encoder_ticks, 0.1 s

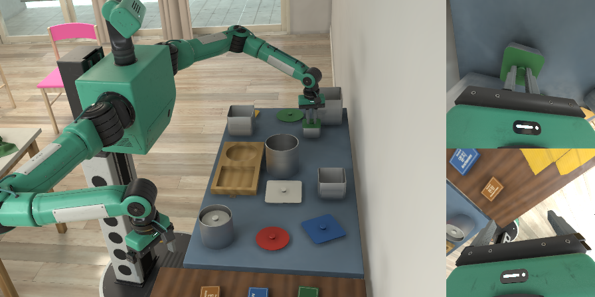R joints 102 104 -96 117 -90 96 -147, 357 -584 260, 0 1 -100, -35 -94 -1, 110. L joints 79 62 -101 79 89 -69 -59, 606 510 67, 1 0 -100, -97 -23 -1, 18. Torso joints 648. Base. Camera 840 -1334 1131, -28 79 -54, 96 28 -9
3205,3236,956,3374,1026,3139,371,110,2951,2759,898,2950,3057,1268,1378,18,648,0,0,2048

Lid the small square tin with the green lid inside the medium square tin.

3206,3240,958,3374,1026,3140,366,110,2992,2767,891,2985,3060,1237,1400,0,648,0,0,2048
